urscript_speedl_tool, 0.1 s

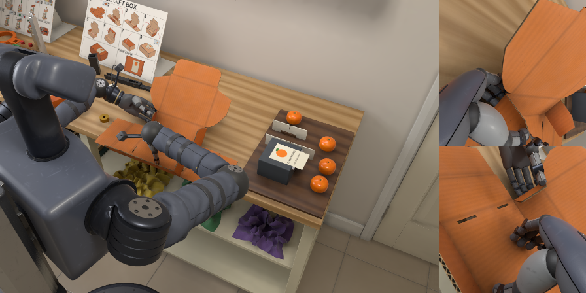R -197 997 988, 2 100 5, -5 -4 100, 68, tips 15 5 124, 21 90 125, 4 87 125, -12 90 122, -28 92 108. L -219 946 1132, 76 10 -65, -45 -64 -63, 51, tips 15 -18 124, 21 -84 125, 4 -82 125, -12 -81 121, -28 -79 109. Base. Camera 1815, 1 70 71, 100 -2 0

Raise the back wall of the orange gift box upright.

speedl(in_tool([0.000, -0.003, 0.004, 0.19, 0.02, 0.01]), a=5) # right
rq_move(57) # right
set_thumb([0.000, 0.000, 0.000]) # right
set_index([0.000, 0.000, 0.000]) # right
set_middle([0.000, 0.012, 0.003]) # right
set_ring([0.000, 0.000, 0.000]) # right
set_little([0.000, 0.000, 0.000]) # right
speedl(in_tool([-0.040, 0.024, -0.004, -0.09, -0.24, 0.39]), a=5) # left
rq_move(112) # left
set_thumb([0.000, 0.000, 0.000]) # left
set_index([0.000, 0.000, 0.000]) # left
set_middle([0.000, 0.000, 0.000]) # left
set_ring([0.000, 0.000, 0.000]) # left
set_little([0.000, 0.000, 0.000]) # left
set_base([0.000, 0.000, 0.00])
